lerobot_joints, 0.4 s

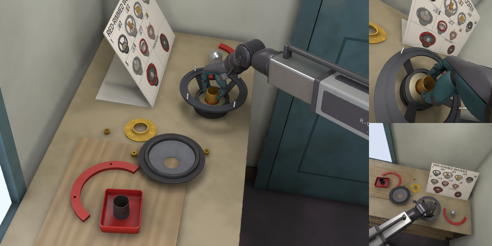R joints 29 80 132 3 -44 -5, 679 -324 73, -2 1 -100, 90 -43 -3, 38, tips 15 18 122, 24 71 123, 6 70 123, -8 28 65, -18 31 57. Torso joints 703. Base. Camera 383 818 1059, 23 -68 -70, -92 -37 7
{"j1.pos": 28.9, "j2.pos": 79.9, "j3.pos": 132.3, "j4.pos": 2.6, "j5.pos": -44.4, "j6.pos": -4.6, "grip.pos": 41, "thumb_x.pos": 14.6, "thumb_y.pos": 17.7, "thumb_z.pos": 122.1, "index_x.pos": 24.1, "index_y.pos": 71.1, "index_z.pos": 123.2, "middle_x.pos": 6.2, "middle_y.pos": 70.5, "middle_z.pos": 123.3, "ring_x.pos": -8.2, "ring_y.pos": 28.4, "ring_z.pos": 65.2, "little_x.pos": -17.6, "little_y.pos": 31.1, "little_z.pos": 57.1, "t1.pos": 703.4, "forward.pos": 0.0, "left.pos": 0.0, "turn_left.pos": 0.0}

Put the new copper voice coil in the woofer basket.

{"j1.pos": 28.9, "j2.pos": 79.9, "j3.pos": 132.3, "j4.pos": 2.6, "j5.pos": -44.4, "j6.pos": -4.6, "grip.pos": 49, "thumb_x.pos": 14.6, "thumb_y.pos": 12.1, "thumb_z.pos": 122.1, "index_x.pos": 24.1, "index_y.pos": 76.5, "index_z.pos": 123.2, "middle_x.pos": 6.2, "middle_y.pos": 76.0, "middle_z.pos": 123.3, "ring_x.pos": -8.2, "ring_y.pos": 28.4, "ring_z.pos": 65.5, "little_x.pos": -17.7, "little_y.pos": 31.1, "little_z.pos": 57.4, "t1.pos": 703.4, "forward.pos": 0.1, "left.pos": 0.0, "turn_left.pos": 0.0}
